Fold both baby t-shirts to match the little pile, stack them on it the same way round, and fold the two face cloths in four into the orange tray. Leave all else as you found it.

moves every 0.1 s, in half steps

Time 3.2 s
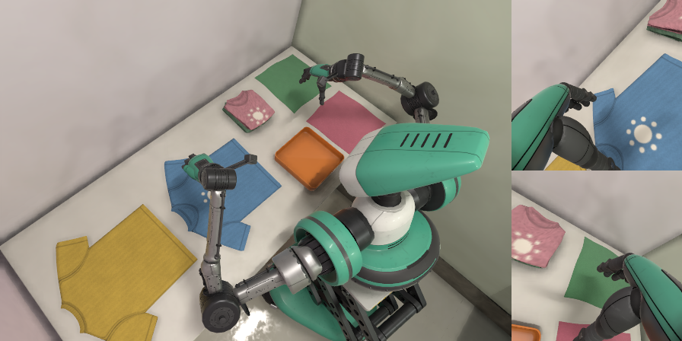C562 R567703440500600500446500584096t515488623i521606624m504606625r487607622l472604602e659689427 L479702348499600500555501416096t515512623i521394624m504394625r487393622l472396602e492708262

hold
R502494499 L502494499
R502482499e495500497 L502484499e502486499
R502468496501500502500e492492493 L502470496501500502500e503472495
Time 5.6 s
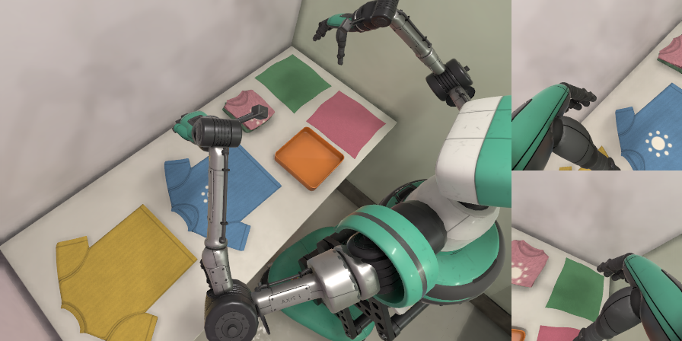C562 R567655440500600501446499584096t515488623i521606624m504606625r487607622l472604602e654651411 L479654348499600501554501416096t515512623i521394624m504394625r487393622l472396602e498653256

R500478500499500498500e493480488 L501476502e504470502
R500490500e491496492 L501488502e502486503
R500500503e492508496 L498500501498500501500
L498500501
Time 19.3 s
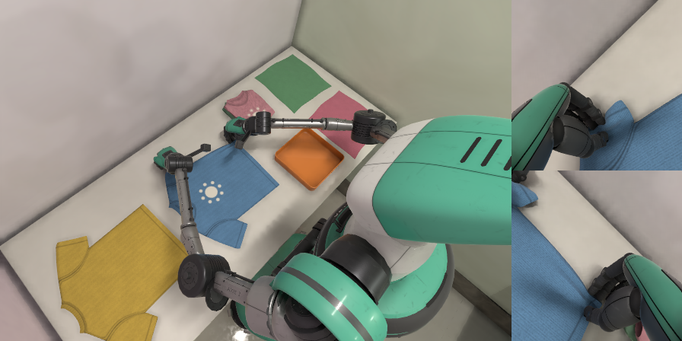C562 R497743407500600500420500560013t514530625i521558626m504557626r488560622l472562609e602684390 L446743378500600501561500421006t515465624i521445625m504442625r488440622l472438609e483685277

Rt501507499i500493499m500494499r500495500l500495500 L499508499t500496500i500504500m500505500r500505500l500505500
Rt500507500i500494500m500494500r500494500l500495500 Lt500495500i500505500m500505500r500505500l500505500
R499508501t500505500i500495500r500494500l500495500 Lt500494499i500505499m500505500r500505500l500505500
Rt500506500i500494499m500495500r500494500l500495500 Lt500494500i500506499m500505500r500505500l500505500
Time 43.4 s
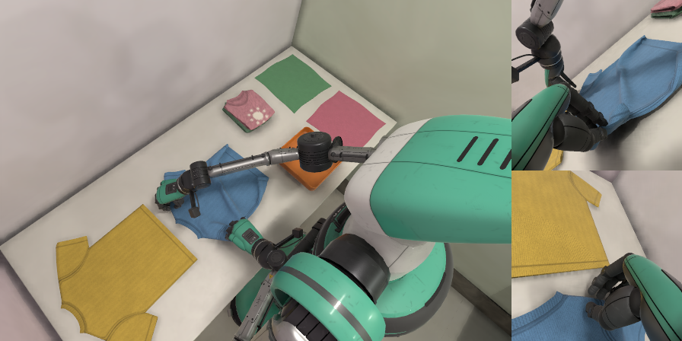C562 R450738337500600500400500490009t515536623i521559625m504560625r487557622l472559609e555676360 L504732318476594524565534432000t515460625i522447626m504449626r488453622l473451609e492683214

R523460511500504500500t501507498e519486546
R534470519500506500500t500497501i500502500m500500501r500504499l500504500e532502548
R546480527500510500500m500501501
R556486537499512499500
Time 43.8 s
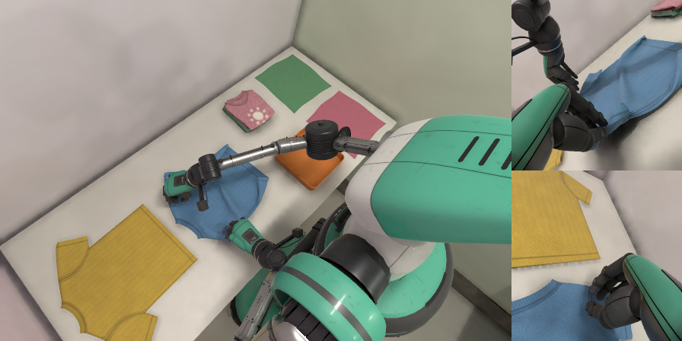C562 R457732342499600500400499496009t515535624i521559625m504559626r488559621l472561609e561676370 L504732318476594524565534432000t515460625i522447626m504449626r488453622l473451609e492683214

R564488543499512499500
R572490550499512499500
R576492551500512500500
R579494554500512500500
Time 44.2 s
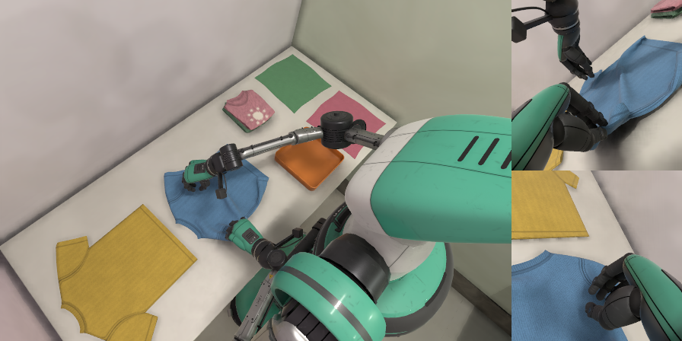C562 R471730352498600500400498505010t515534624i521560625m504559626r487560621l472562609e574679381 L504732318476594524565534432000t515460625i522447626m504449626r488453622l473451609e492683214

R577496552500510497500e573500545
R573498554500510497500e570494540
R569502550500512497500e568496533
R566506547499514499500e567498526
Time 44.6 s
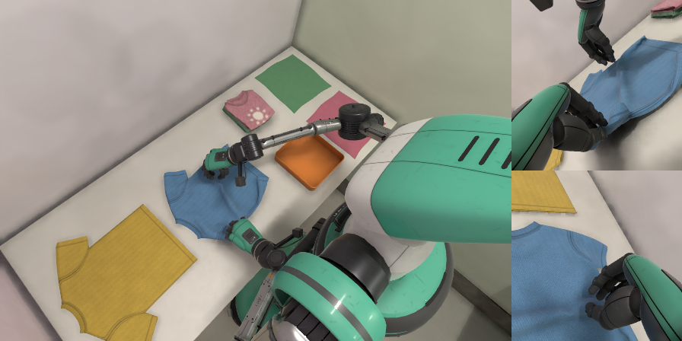C562 R486730363499600500401499513010t515534624i521560625m504559626r487560621l472562609e589679390 L504732318476594524565534432000t515460625i522447626m504449626r488453622l473451609e492683214

R563510544500514500500
R562516546500514500500
R560524547501514499500
R559530546500516497500
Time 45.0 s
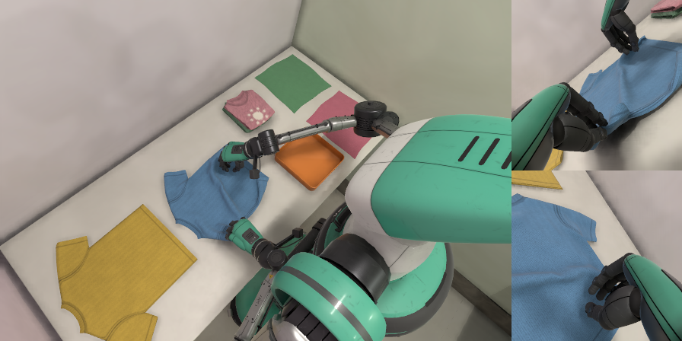C562 R498734373499600500403499523010t515534624i521560625m504559626r487560621l472562609e602679394 L504732318476594524565534432000t515460625i522447626m504449626r488453622l473451609e492683214

R557532544499514499500
R553532540500514500500
R546530536500512500500
R536524526500508500500
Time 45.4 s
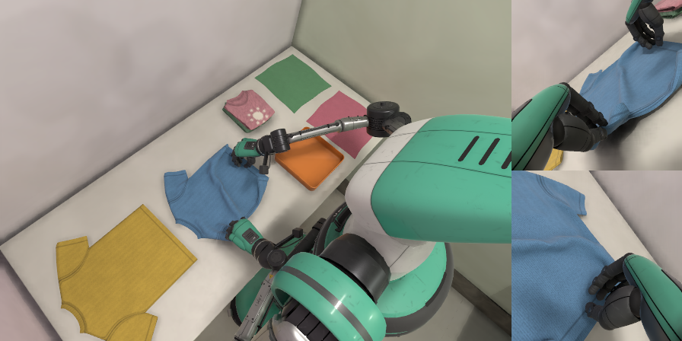C562 R508740381499600500405499532010t515534624i521560625m504559626r487560621l472562609e613679394 L504732318476594524565534432000t515460625i522447626m504449626r488453622l473451609e492683214

R524518518500506500500
hold
R503502503
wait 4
R500502500
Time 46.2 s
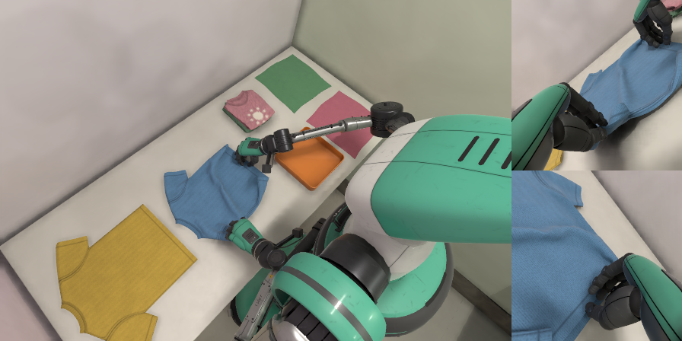C562 R510742383499600500406499534010t515534624i521560625m504559626r487560621l472562609e616679394 L504732318476594524565534432000t515460625i522447626m504449626r488453622l473451609e492683214

R500504500
R500506500
R500506500
R501506499
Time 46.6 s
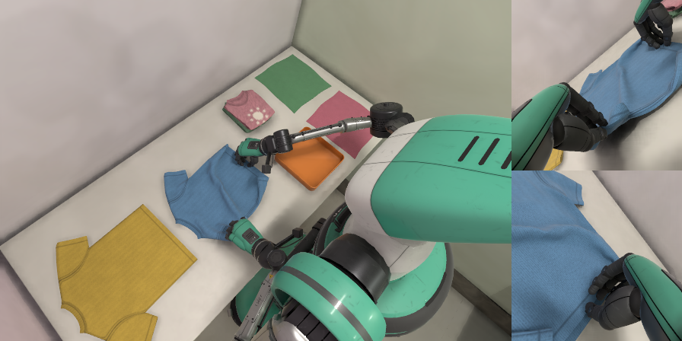C562 R510743383499600500406499534010t515534624i521560625m504559626r487560621l472562609e616679394 L504732318476594524565534432000t515460625i522447626m504449626r488453622l473451609e492683214

R501506499
R500506500m500501500
R500506500i500500501
hold
Rt501500501
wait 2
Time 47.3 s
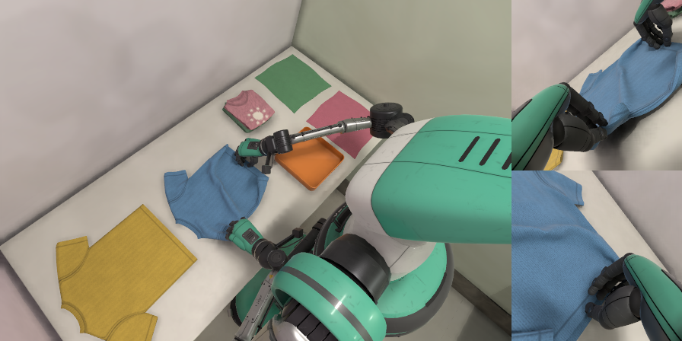C562 R510743383499600500406499534010t515534625i521559626m504559625r487560621l472562609e616680394 L504732318476594524565534432000t515460625i522447626m504449626r488453622l473451609e492683214

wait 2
Ri500501500
hold
Rm500501501 L499500499
Rt501499500 L497502497
L493504496499502499500
Ri500501500 L490508493
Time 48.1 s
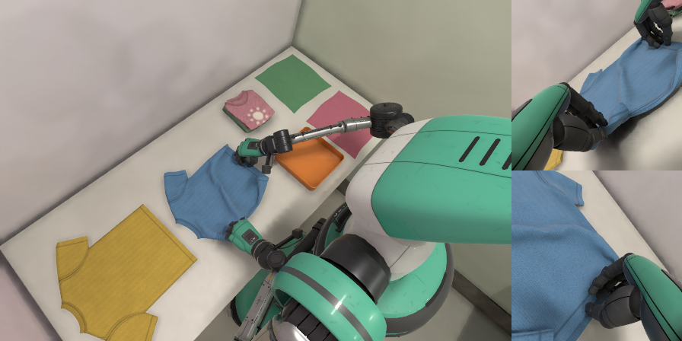C562 R510743383499600500406499534010t515534625i521559625m504559625r487560621l472562609e616680394 L504732318477594524564534431000t515460625i522447626m504449626r488453622l473451609e492682213

L489508492497502497500
L490510490
Rm500502500 L487510490497502497500
Rt502499500 L486512489496502496500
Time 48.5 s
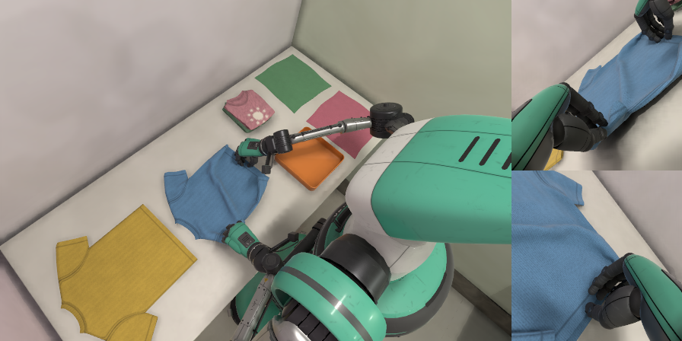C562 R510743383499600500406499534010t515534624i521559625m504559625r487560621l472562609e616680394 L502734316478595523564532430000t515460625i522447626m504449626r488453622l473451609e490679212

L486510489496502496500
L487508490
L491508492497502497500
L493506493
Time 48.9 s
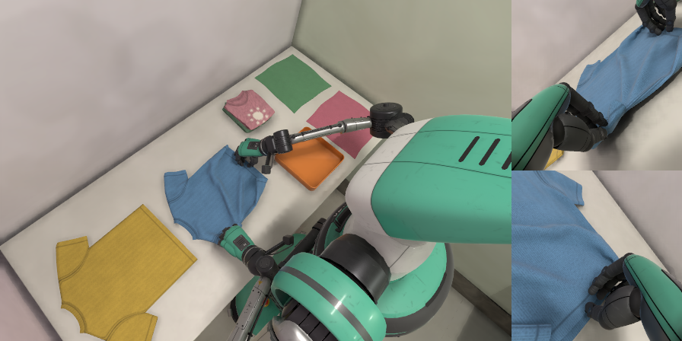C562 R510743383499600500406499534011t515534624i521559625m504560625r487560621l472562609e616680394 L500736313481596521564528428000t515460625i522447626m504449626r488453622l473451609e488675211

Rm500501501 L496504496
Rt501499500
hold
Rm500501501
hold
Rt500499501
hold
L499498501499500499500
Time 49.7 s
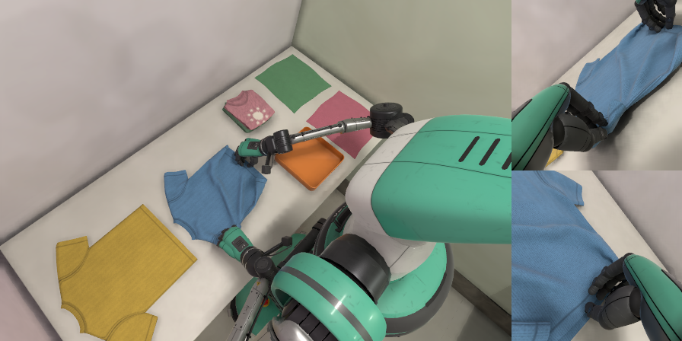C562 R510743383499600500406499534011t515534624i521559625m504560625r487560621l472562609e616680394 L499737313481596521564528428000t515460625i522447626m504449626r488453622l473451609e488674210

L496492504497500497500
Ri500501501 L492484509497500497500
L489478512496500496500
Rm500501500 L488474516493500493500
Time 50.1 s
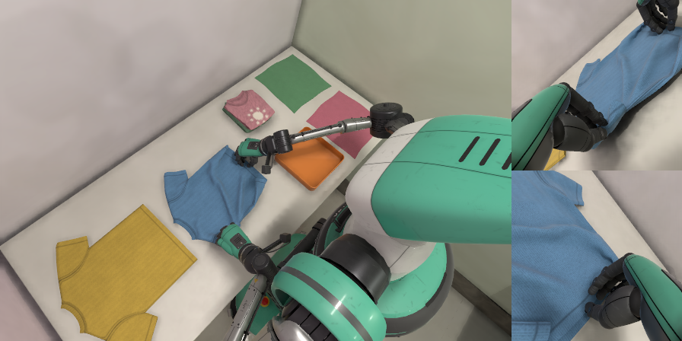C562 R510743383499600500406499534010t515534625i521559626m504560626r487560621l472562609e616680394 L498734314484597519564525427000t515460625i522447626m504449626r488453622l473451609e487674211

L483474520491500492500
L481476523490500493500
Rt500499500i501502500 L479478524491500494500
L478480526493500493500
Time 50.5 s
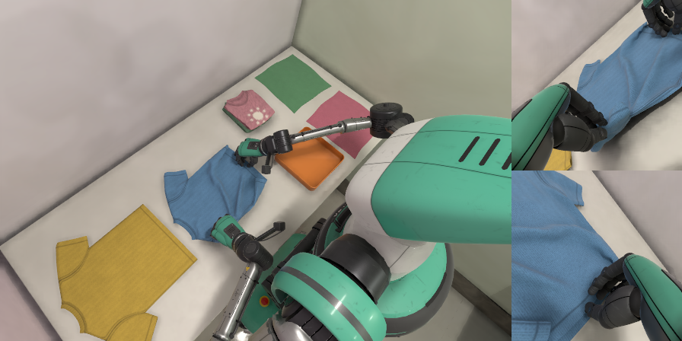C562 R510743383499600500406499534010t515534625i521559626m504560625r487560621l472562609e616680394 L494729318489599513565517426000t515460625i522447626m504449626r488453622l473451609e484674215

L476484527491500492500
L475486529491500492500
L472490529493500493500
Ri500501500 L472494529493500493500
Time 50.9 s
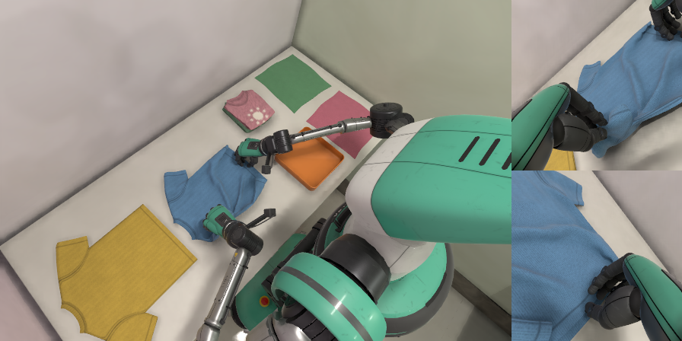C562 R510743383499600500406499534011t515534624i522560625m504560625r487560621l472562609e616680394 L489727323494600507566509426000t515460625i522447626m504449626r488453622l473451609e482676220

L472500529493500496500
Rt499499500i499501500 L475506529494500497500
Rm500500501 L475514526496500496500e493508527
L475518526496500496500
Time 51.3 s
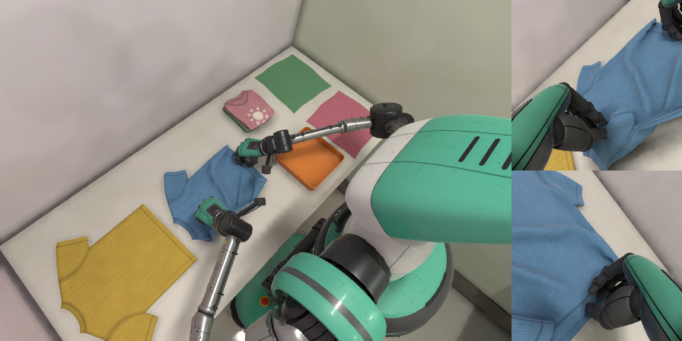C562 R510743383499600500406499534011t515534624i521560625m504560625r487560621l472562609e616680394 L484728329498600503566504425000t515460625i522447626m504449626r488453622l473451609e480679225

L476520524496500496500
Rt500499501 L479522522496500496500
Ri500501501 L481524520
R503506500 L483526517
